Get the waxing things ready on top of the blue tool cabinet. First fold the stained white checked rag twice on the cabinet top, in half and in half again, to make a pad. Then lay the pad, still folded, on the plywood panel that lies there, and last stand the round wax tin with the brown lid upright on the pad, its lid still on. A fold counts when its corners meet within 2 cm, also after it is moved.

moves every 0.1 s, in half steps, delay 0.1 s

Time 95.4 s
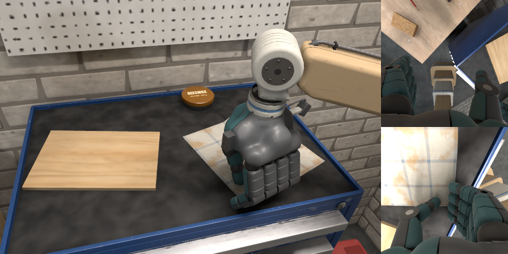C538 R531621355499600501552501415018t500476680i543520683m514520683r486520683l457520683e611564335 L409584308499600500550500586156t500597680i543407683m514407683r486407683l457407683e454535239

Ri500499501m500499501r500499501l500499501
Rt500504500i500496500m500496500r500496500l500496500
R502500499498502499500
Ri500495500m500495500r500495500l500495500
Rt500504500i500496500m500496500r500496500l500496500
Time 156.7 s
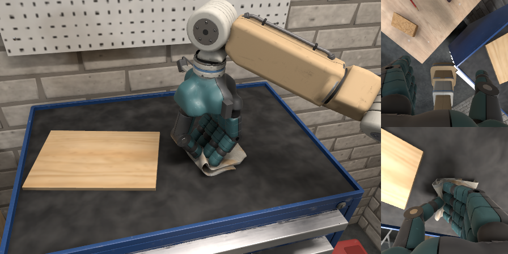C538 R509618379499600499589502546000t500485680i543507684m514507684r486507684l457507684e582569342 L409584308499600500550500586156t500597680i543407683m514407683r486407683l457407683e455535239

R501496498
hold
R501496498
hold
hold
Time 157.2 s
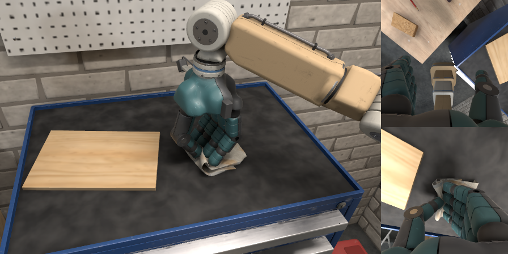C538 R508619380499600499589502546000t500485680i543507684m514507684r486507684l457507684e582569342 L408584308499600500550500586156t500597680i543407683m514407683r486407683l457407683e454535239

R500498494502500501500t500511495i500496498m500496498r500496498l500496498
R496500493t500495500i500512502m500512502r500511502l500512502
R494498492t500465503i500533504m500533504r500533504l500533504
R494492492t500444501i500552502m500552502r500552502l500552502
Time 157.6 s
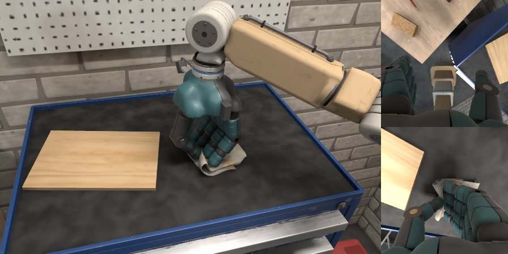C538 R508619379499600500589501546003t500484680i543513685m514513685r486513685l457513685e581569342 L408584308499600500550500586156t500597680i543407683m514407683r486407683l457407683e455535239

R499478496i500551498m500551498r500551498l500551498
R506466500t500464497
R517458505
R530456511
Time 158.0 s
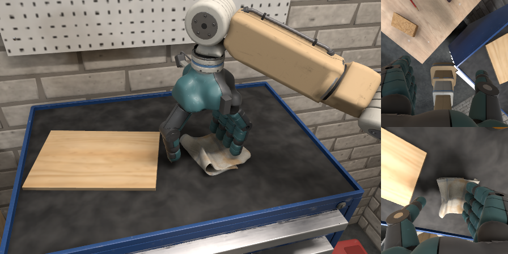C538 R508614379499600500589501546106t500434682i543567685m514567685r486567685l457567685e581568343 L408584308499600500550500586156t500597680i543407683m514407683r486407683l457407683e455535239

R542466519
R546476522
R530484513
hold
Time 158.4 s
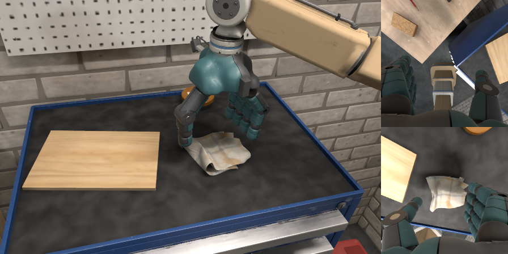C538 R516608384499600500589501546116t500427681i543570684m514570684r486570684l457570684e590559348 L409584308499600500550500586156t500597680i543407683m514407683r486407683l457407683e455535239

hold
hold
R507494498499456502500t500502500i500498500m500498500r500498500l500498500
R514492502498412506500t500508500i500493500m500493500r500493500l500493500
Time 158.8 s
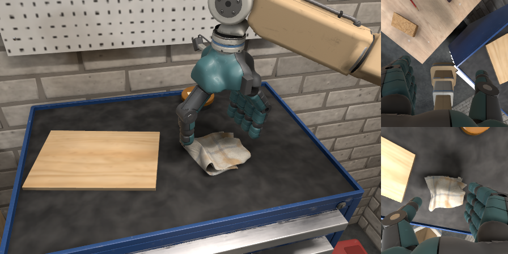C538 R516608384498600499586502551117t500427680i543570684m514570684r486570684l457570684e591558348 L408584308499600500550500586156t500597680i543407683m514407683r486407683l457407683e454535239

R518492503500400508500t500512500i500489500m500489500r500489500l500489500
R518492503501398511500t500512500i500489500m500489500r500489500l500489500
R515490504503398511500t500512500i500489500m500489500r500489500l500489500
R514492502503400511500t500512500i500489500m500489500r500489500l500489500
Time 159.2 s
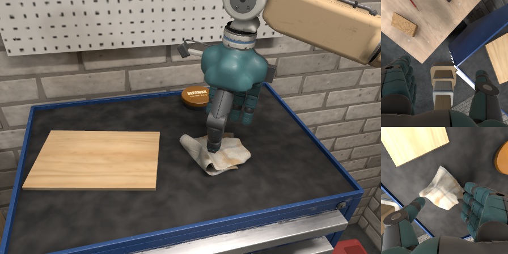C538 R520607385493600496525506597095t500437680i543559684m514559684r486559684l457559684e597552349 L409584308499600500551500586156t500597680i543407683m514407683r486407683l457407683e455535239

R514492502505400512500t500512500i500489500m500489500r500489500l500489500
R516492503506400514500t500512500i500488500m500488500r500488500l500488500
R516492503508398515500t500501500i500500499m500500499r500500499l500500499
R516492503510400515500t500509499i500496499m500496499r500496499l500496499
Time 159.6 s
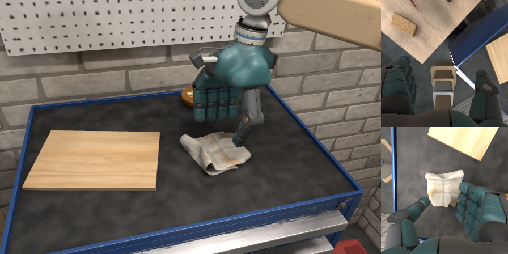C538 R522607386487599492450501586070t500449681i543546684m514546684r486546684l457546684e603546350 L408584308499600500550500586156t500597680i543407683m514407683r486407683l457407683e454535239

R516492503512402516500t500502500i500497500m500497500r500497500l500497500
R516494503514402517500t500505500i500495500m500495500r500495500l500495500
R516494503516400517500t500508499
R516494503517400520500t500520496i500493499m500493499r500493499l500493499
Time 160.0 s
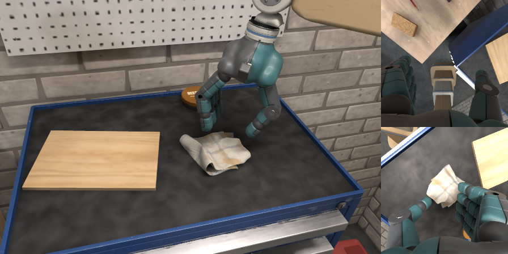C538 R525606387482598489405485526064t500453680i543543683m514543683r486543683l457543683e608541350 L408584308499600500551500586156t500597680i543407683m514407683r486407683l457407683e454535239

R516494503519404520500t500502500i500499500m500499500r500499500l500499500
R516494503521402521500t500497501
R516494503523402521500
R516494501525402522500
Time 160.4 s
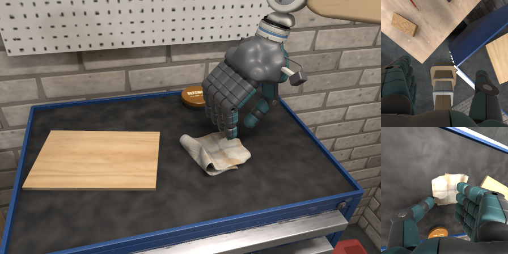C538 R528606388475596487417472452056t500459680i543541683m514541683r486541683l457541683e613534350 L408584308499600500550500586156t500597680i543407683m514407683r486407683l457407683e454535239

R516496501527404522500
R516496503526404524500
R516496503528406525500
R516496503530406525500
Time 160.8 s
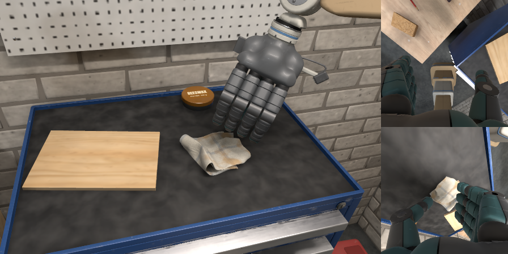C538 R531606390468593484478476405059t500456680i543541683m514541683r486541683l457541683e617529349 L408584308499600500550500586156t500597680i543407683m514407683r486407683l457407683e454535239

R516496501532406526500
R515494500530414525500
R511494499520448516500
hold
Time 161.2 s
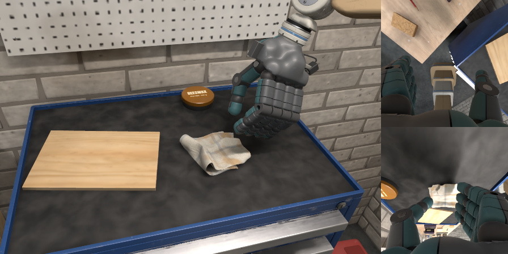C538 R533606391461590481544499410059t500456680i543541683m514541683r486541683l457541683e619526348 L408584308499600500551500586156t500597680i543407683m514407683r486407683l457407683e454535239

R504496495502498501500
hold
hold
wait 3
R504492495
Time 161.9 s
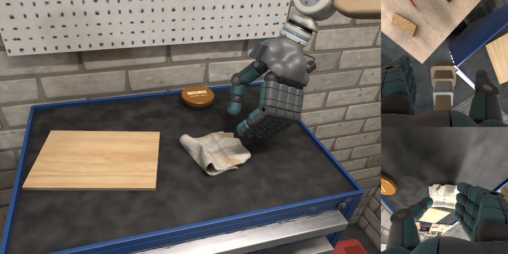C538 R534606391461590481547501411059t500456680i543541683m514541683r486541683l457541683e619525348 L408584308499600500550500586156t500597680i543407683m514407683r486407683l457407683e454535239

hold
hold
hold
R500502494507496490500t500505500i500495500m500495500r500495500l500495500
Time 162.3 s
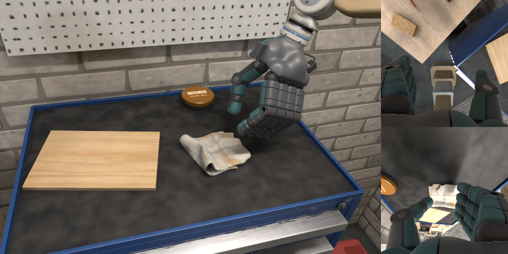C538 R534606391461590481546501411059t500456680i543541683m514541683r486541683l457541683e619525348 L408584308499600500550500586156t500597680i543407683m514407683r486407683l457407683e454535239

R498510491512492479500
R495512490516490475500t500505500i500495500m500495500r500495500l500495500
R494512492517488476500t500505500i500495500m500495500r500495500l500495500
R496512493517490476500t500503499i500499500m500499500r500499500l500499500
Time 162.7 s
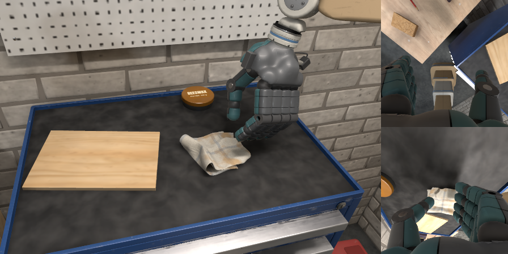C538 R533609390476596487552502415050t500460681i543536683m514536683r486536683l457536683e616531349 L408584308499600500550500586156t500597680i543407683m514407683r486407683l457407683e454535239

R498512491516490475500t500513497i500495499m500495499r500495499l500495499
R496514491516490475500t500502500i500499500m500499500r500499500l500499500
R496512493515492477500t500510498i500496499m500496499r500496499l500496499
R498504493509494484500t500498501i500499500m500499500r500499500l500499500
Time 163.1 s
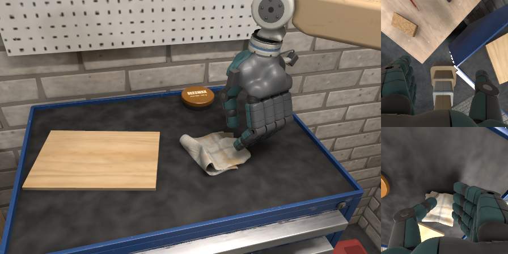C538 R532613389494600498559502420041t500466679i543533683m514533683r486533683l457533683e609544348 L408584308499600500550500586156t500597680i543407683m514407683r486407683l457407683e454535239

hold
hold
hold
R503500497
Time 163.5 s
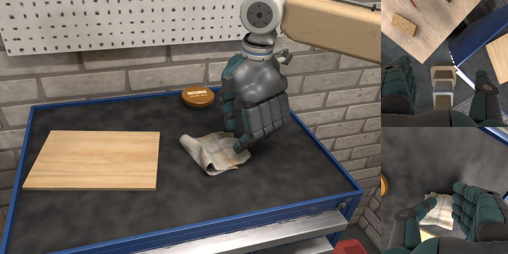C538 R532614389500600501561501421040t500466680i543532683m514532683r486532683l457532683e605549348 L408584308499600500550500586156t500597680i543407683m514407683r486407683l457407683e454535239

R501516498501500502500
R501532498
R503526497
R503508497
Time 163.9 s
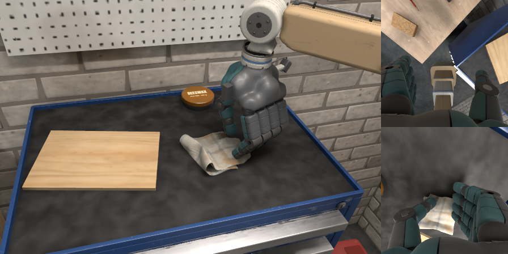C538 R532619389499600501561501421041t500465680i543532683m514532683r486532683l457532683e605552346 L408584308499600500550500586156t500597680i543407683m514407683r486407683l457407683e454535239

R501498496
R501498496
hold
hold
